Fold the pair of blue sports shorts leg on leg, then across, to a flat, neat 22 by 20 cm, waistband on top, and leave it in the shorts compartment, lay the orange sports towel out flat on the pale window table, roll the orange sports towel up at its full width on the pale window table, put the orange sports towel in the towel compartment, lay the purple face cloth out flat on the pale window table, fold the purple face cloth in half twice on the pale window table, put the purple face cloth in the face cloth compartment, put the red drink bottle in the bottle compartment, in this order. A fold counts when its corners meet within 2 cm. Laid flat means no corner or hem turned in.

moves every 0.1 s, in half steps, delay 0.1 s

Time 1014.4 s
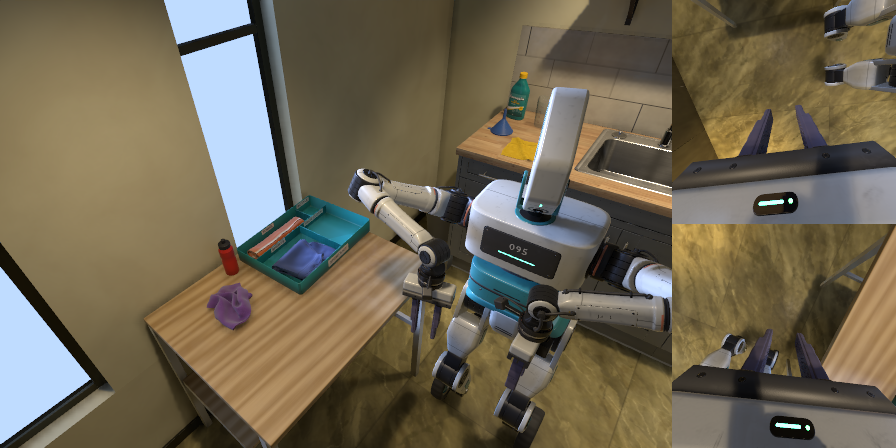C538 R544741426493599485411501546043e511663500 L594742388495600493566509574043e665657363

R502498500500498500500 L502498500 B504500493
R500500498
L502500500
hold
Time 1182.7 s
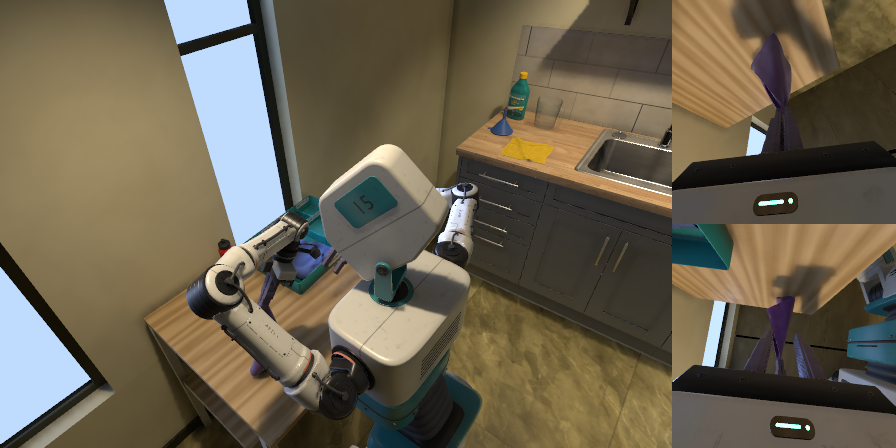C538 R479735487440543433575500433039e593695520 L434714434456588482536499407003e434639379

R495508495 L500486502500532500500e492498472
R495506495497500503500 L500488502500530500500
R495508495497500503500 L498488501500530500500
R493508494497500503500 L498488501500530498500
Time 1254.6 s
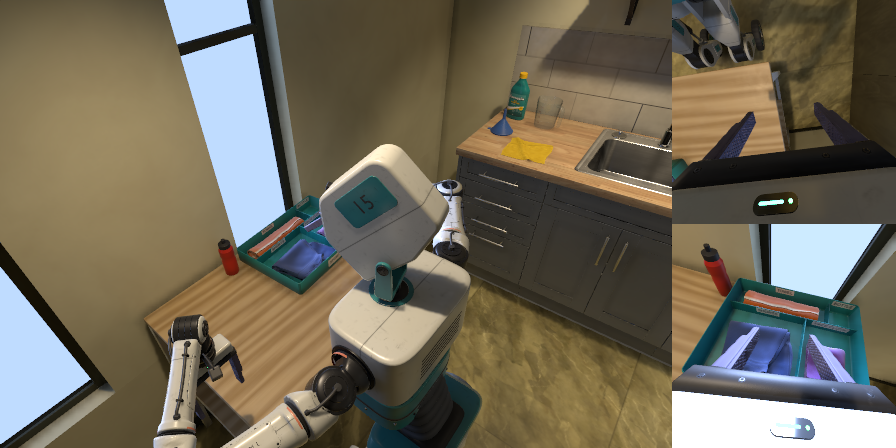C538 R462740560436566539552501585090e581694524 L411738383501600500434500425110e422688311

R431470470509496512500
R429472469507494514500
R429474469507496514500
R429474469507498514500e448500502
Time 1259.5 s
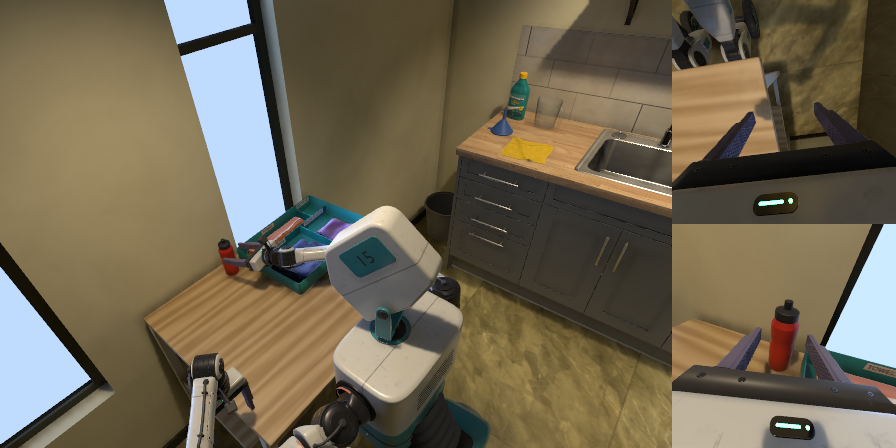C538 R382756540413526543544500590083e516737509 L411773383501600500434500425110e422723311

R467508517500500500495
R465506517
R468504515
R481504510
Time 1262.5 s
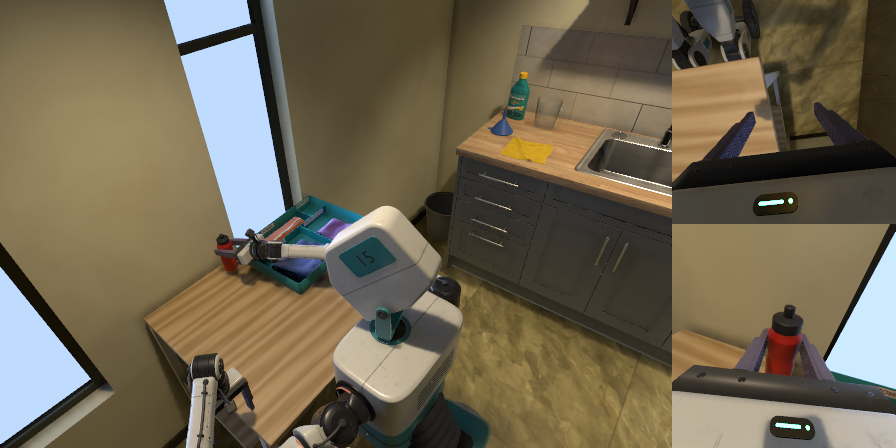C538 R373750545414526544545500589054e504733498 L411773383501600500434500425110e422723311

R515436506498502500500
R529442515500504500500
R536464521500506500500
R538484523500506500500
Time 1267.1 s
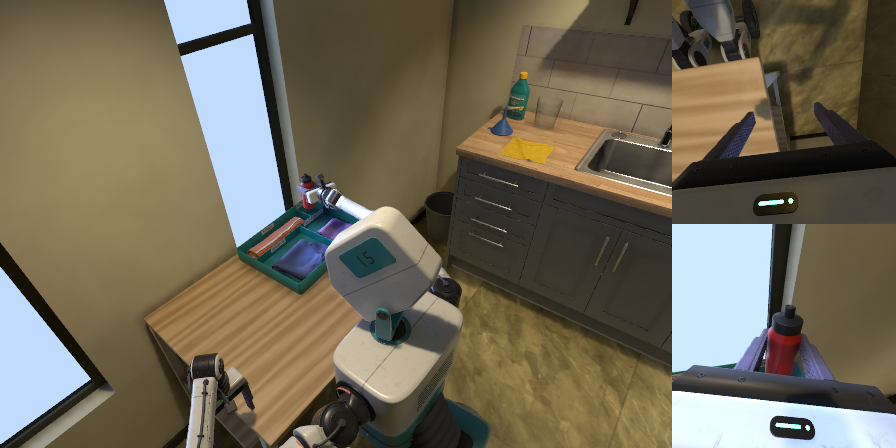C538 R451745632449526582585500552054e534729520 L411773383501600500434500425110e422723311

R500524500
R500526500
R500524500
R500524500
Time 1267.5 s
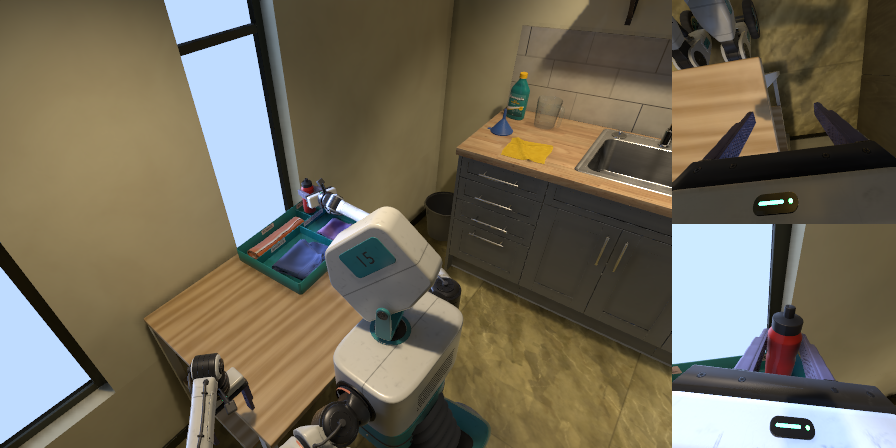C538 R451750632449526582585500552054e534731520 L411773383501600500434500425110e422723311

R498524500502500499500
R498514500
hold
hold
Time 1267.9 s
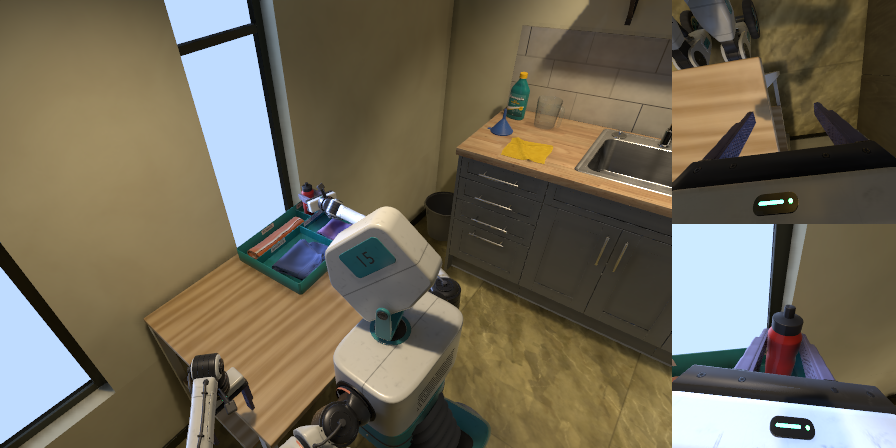C538 R450755632449526582585499552054e533734520 L411773383501600500434500425110e422723311

hold
R500502500
R500506500
R500506500
R500504500
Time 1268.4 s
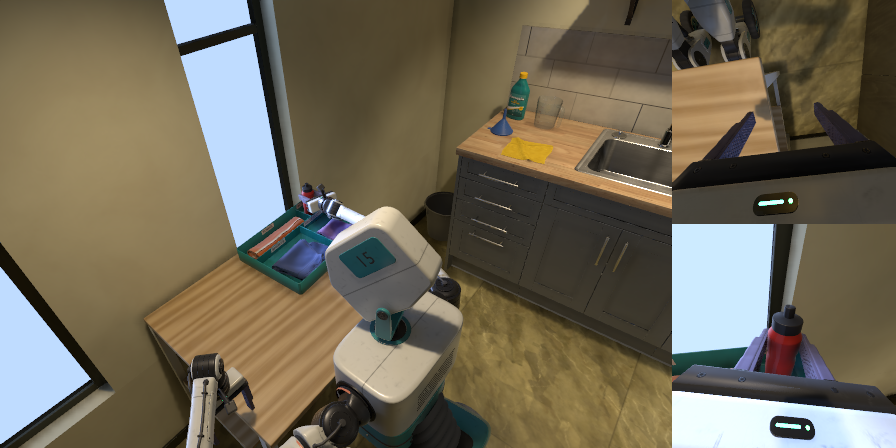C538 R450756632450526582585499552054e533734520 L411773383501600500434500425110e422723311

R500504500
R500504500
R500504500
hold
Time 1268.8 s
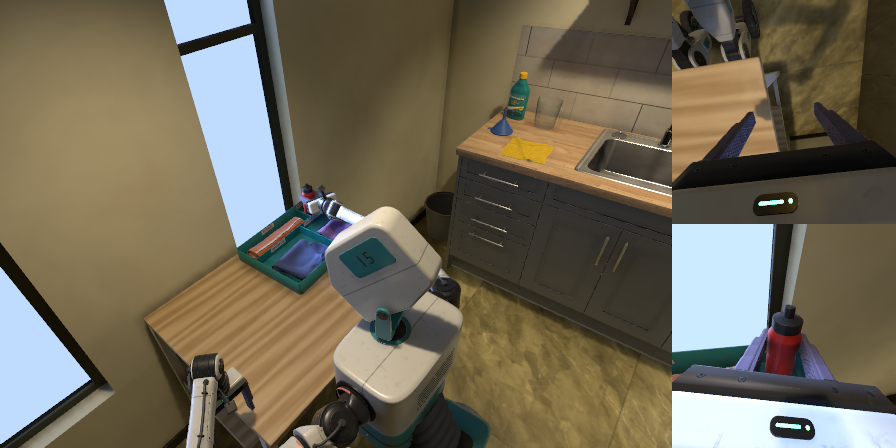C538 R450757632450526582585499552054e533735519 L411773383501600500434500425110e422723311

R500502500
hold
R500502500
hold
R500504500
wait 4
R500504500498500500510
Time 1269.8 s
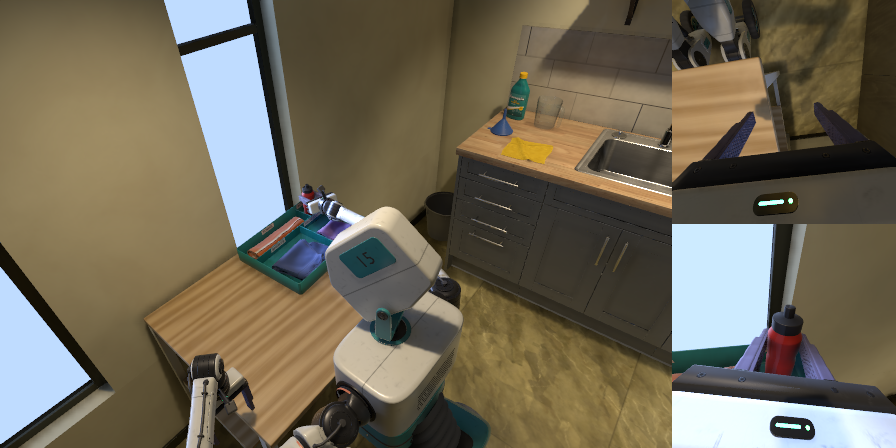C538 R450757632449525582585499552054e533735519 L411773383501600500434500425110e422723311

R500504500498500500518
R500502500
R500502500500500500534
hold
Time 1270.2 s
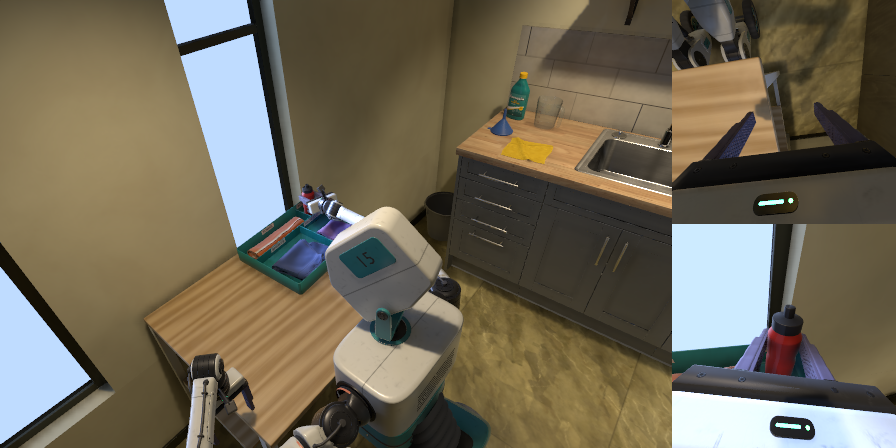C538 R451757632449526582585500552054e533735519 L411773383501600500434500425110e422723311

R500498500
hold
hold
hold
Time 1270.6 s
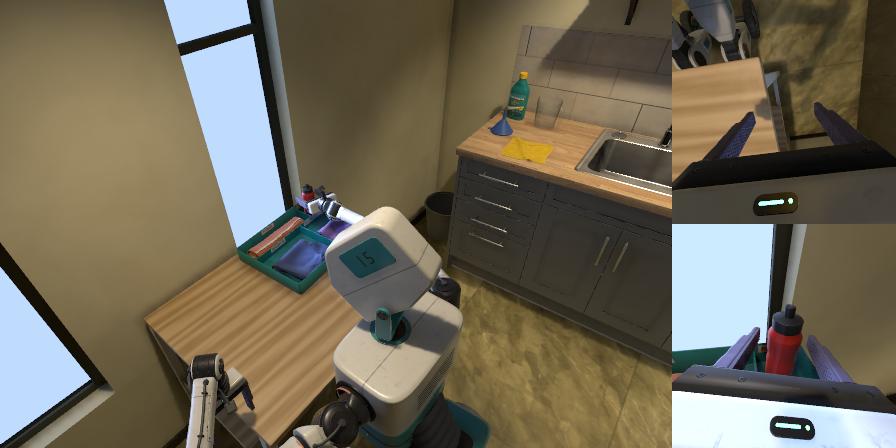C538 R450757632449526582585500552088e533735519 L411773383501600500434500425110e422723311

R510496484498500500503e545488519
R520490468e582482529
R527488461500502500507e585488524
R530488451498500500500 Le500504500
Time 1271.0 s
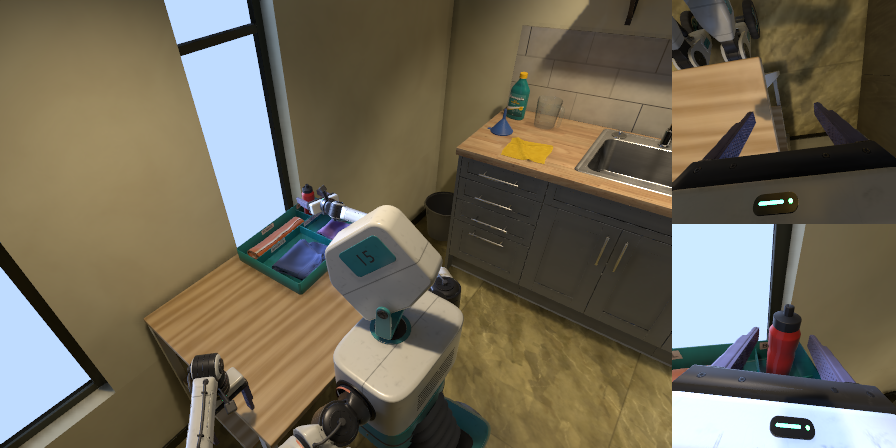C538 R453755628450526582585500552095e542733523 L411773383501600500434500425110e422723311

R535484445496500499504
R538476441495498497500
R536482441493496494504
R536482441491496494500
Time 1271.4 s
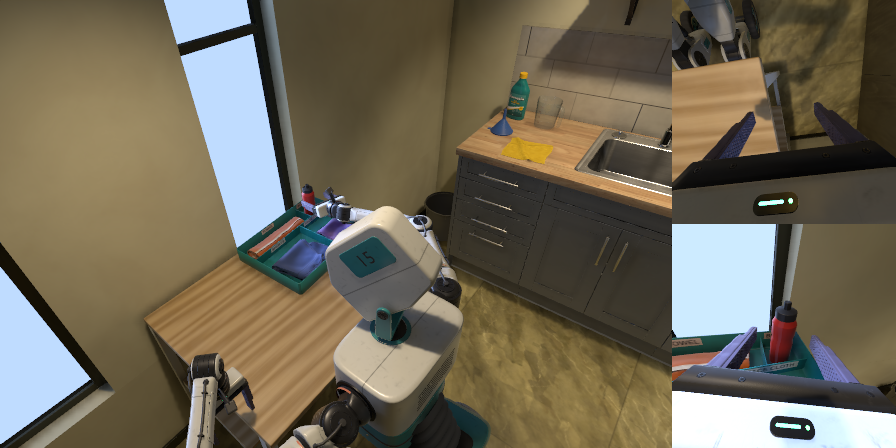C538 R461751615450529581585500553103e559730526 L411773383501600500434500425110e422723311

R538482441489496493504
R539484439487496493500
R537484439488496491504
R536486441490496491500
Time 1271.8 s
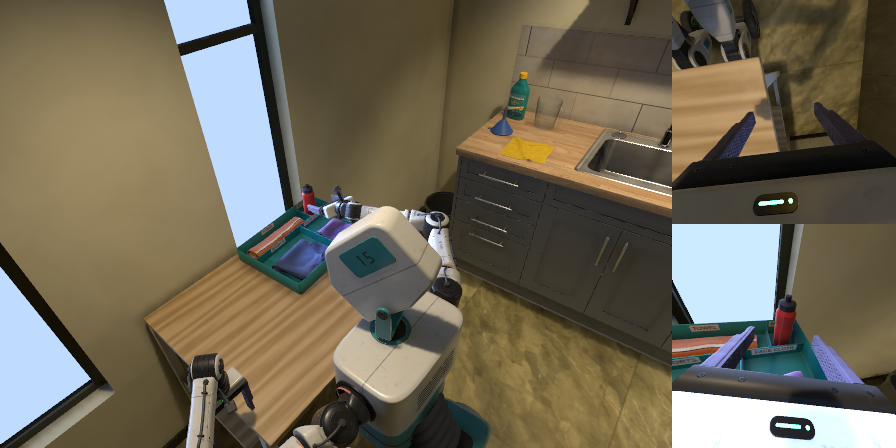C538 R469748602449538577584500555111e573727525 L411773383501600500434500425110e422723311

R538486441490496491500
R538488441488494491500
R539490439486492491504
R539492439486490491500
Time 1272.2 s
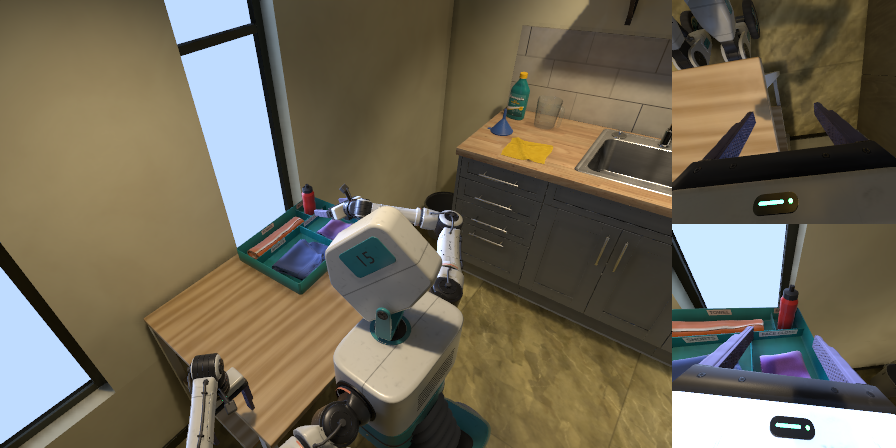C538 R478745589449547572582500558115e583724523 L411773383501600500434500425110e422723311

R539492439488490489503
R541492440488490489500
R541492440486492489500
R541494440486492491500
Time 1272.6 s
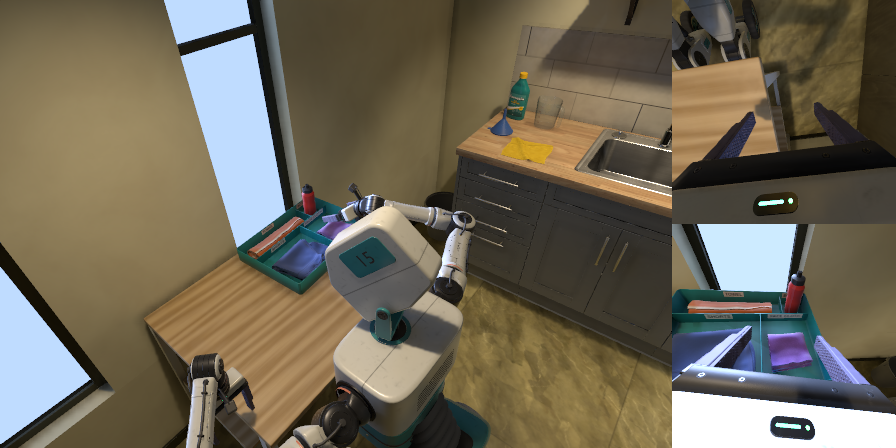C538 R487743575448557564577499563118e592724520 L411773383501600500434500425110e422723311

R538496443488490491500
R525498463492494492500
R507500487495498497503
R499500498
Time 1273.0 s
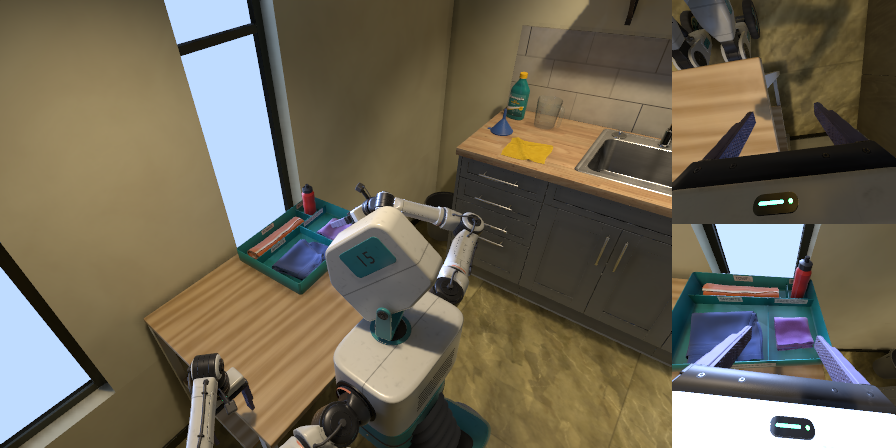C538 R493742565448564557574500567118e598724517 L411773383501600500434500425110e422723311

R500500500
hold
hold
hold
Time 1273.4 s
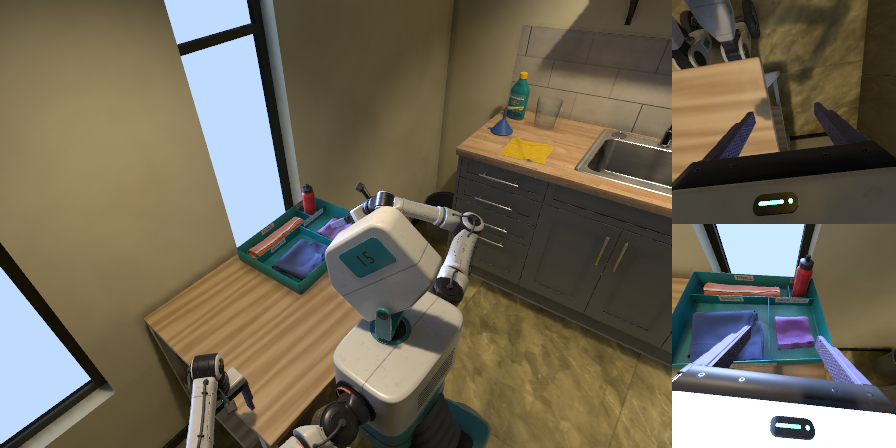C538 R493742566448564557574501567121e598724517 L411773383501600500434500425110e422723311

hold
hold
hold
hold
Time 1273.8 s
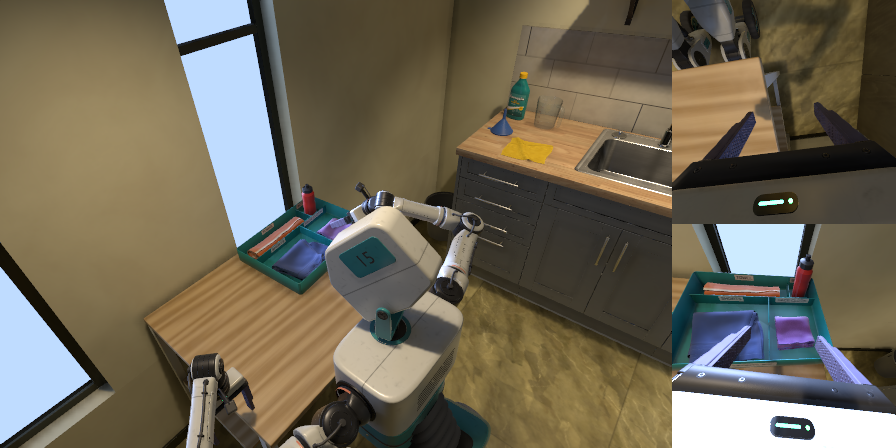C538 R493742566448564556574501567121e598724517 L411773383501600500434500425110e422723311

hold
hold
hold
hold
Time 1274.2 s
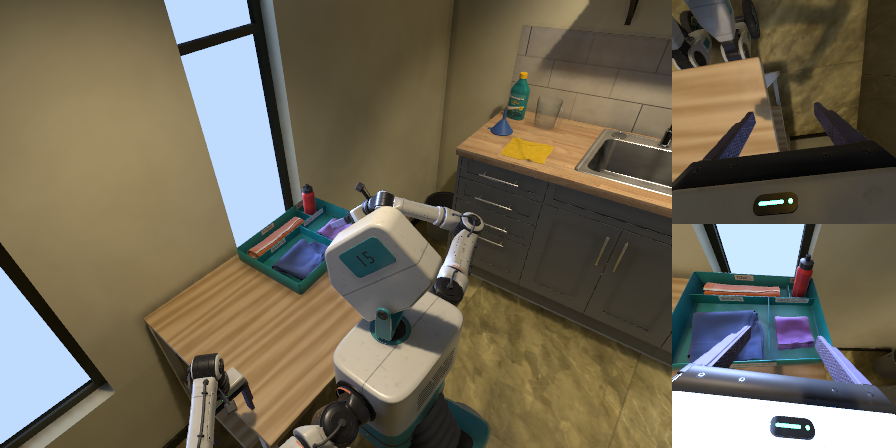C538 R493742566448564556574501567121e598724517 L411773383501600500434500425110e422723311

done
